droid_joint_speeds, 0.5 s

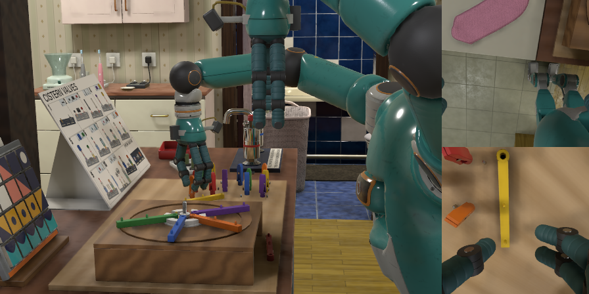R joints 111 83 -79 100 105 -89 -87, 508 -305 66, -4 4 -100, -61 79 5, 37, tips 0 -27 145, 12 26 147, -12 26 147. L joints 168 94 -97 108 -48 116 -35, 344 296 324, 0 0 -100, 0 -100 0, 126, tips 0 75 145, 12 -74 147, -12 -74 147. Torso joints 393. Base. Camera 353 1223 466, 6 -98 -20, -100 -6 -2

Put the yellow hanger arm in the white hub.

[-0.03, 0.02, 0.00, -0.03, 0.00, 0.03, 0.02, 0.75, 0.000, 0.008, 0.000, 0.000, -0.007, 0.000, 0.000, -0.008, 0.000, 0.00, 0.00, 0.00, 0.00, 0.00, 0.00, 0.00, 0.00, 0.000, 0.000, 0.000, 0.000, 0.000, 0.000, 0.000, 0.000, 0.000, 0.000, 0.000, 0.000, 0.000]
